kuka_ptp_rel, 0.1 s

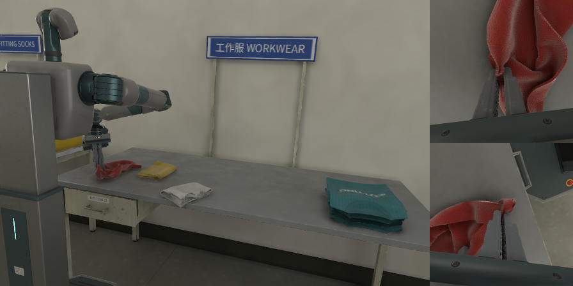R joints 83 6 -112 129 -111 77 -111, 327 24 897, 0 0 -100, -85 53 0, 4. L joints 77 35 -113 123 58 -60 -64, 451 96 836, 6 -20 -98, 32 -93 21, 10. Torso joints 794. Base. Camera -934 -965 1375, 94 26 -22, 28 -96 5

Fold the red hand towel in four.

R: GRIP(0.0)
L: PTP_REL {A1 0.14, A2 -0.06, A3 0.02, A4 -0.33, A5 0.86, A6 0.21, A7 -0.49}
L: GRIP(24.6)
